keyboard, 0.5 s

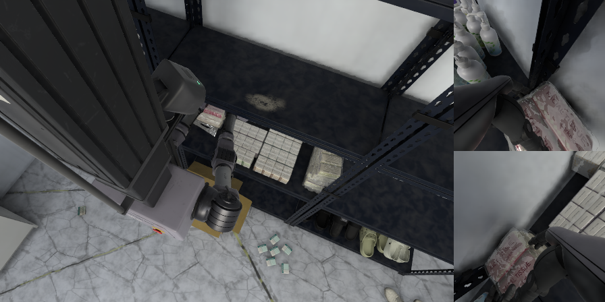R 24 1292 880, -79 33 51, 48 86 19, 96, tips 15 -12 123, 26 107 124, 5 108 125, -11 40 66, -27 37 59. L -77 1310 930, 65 75 12, 66 -49 -57, 96, tips 15 12 123, 26 -106 124, 5 -108 125, -11 -40 67, -27 -38 59. Base. Camera 2152, 3 91 42, 100 -3 0

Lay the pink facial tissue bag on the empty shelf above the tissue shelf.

R> d1 r4 s1 index 0 -1 1 middle 0 -3 2 L> r5 s2 x7 middle 0 2 1 ring 0 0 -1
